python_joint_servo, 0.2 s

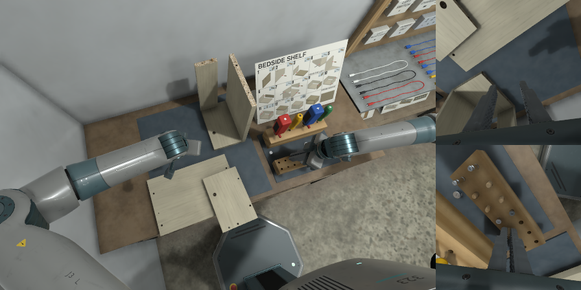R joints 58 55 -102 125 40 -57 38, 448 -213 922, 22 22 -95, -71 70 0, 6. L joints 89 45 -117 115 58 -53 59, 595 200 1034, 31 -14 -94, 42 91 0, 45. Torso joints 929. Base. Camera 292 183 1810, 33 -11 -94, -31 -95 0
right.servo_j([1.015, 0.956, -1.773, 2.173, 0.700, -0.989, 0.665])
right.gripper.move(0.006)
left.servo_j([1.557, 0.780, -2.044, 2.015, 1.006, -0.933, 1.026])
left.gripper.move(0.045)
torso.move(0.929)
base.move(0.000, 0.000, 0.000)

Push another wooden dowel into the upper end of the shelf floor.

right.servo_j([1.085, 0.985, -1.764, 2.249, 0.765, -1.041, 0.667])
right.gripper.move(0.000)
left.servo_j([1.558, 0.780, -2.043, 2.016, 1.006, -0.933, 1.026])
